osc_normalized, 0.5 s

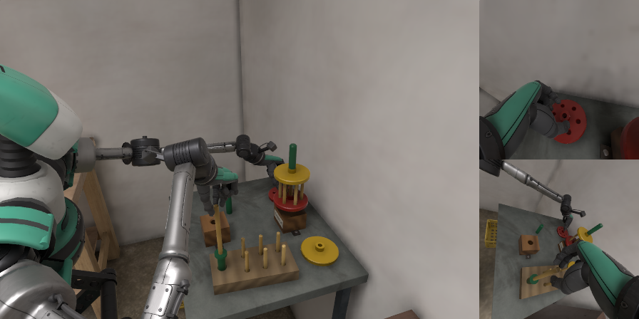R 450 -98 247, 1 0 -100, 72 70 1, 23, tips 15 28 124, 24 66 126, 6 66 125, -10 40 66, -21 39 59. L 789 161 62, 21 -37 -91, -87 -50 0, 26, tips 15 -18 124, 15 -75 125, 6 -44 74, -10 -41 66, -21 -39 60. Base. Camera 296 -659 687, 32 81 -48, 92 -39 -4

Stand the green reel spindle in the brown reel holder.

[0.006, -0.001, -0.200, 0.000, 0.000, 0.000, 0.80, 0.000, 0.038, 0.000, 0.000, -0.055, 0.001, 0.000, -0.043, -0.001, 0.000, 0.000, 0.000, 0.000, 0.000, 0.000, 0.000, 0.000, 0.000, 0.000, 0.000, 0.000, 0.45, 0.000, 0.000, 0.000, 0.000, 0.000, 0.000, 0.000, 0.000, 0.000, 0.000, 0.000, 0.000, 0.000, 0.000, 0.000, 0.000, 0.000, 0.000]
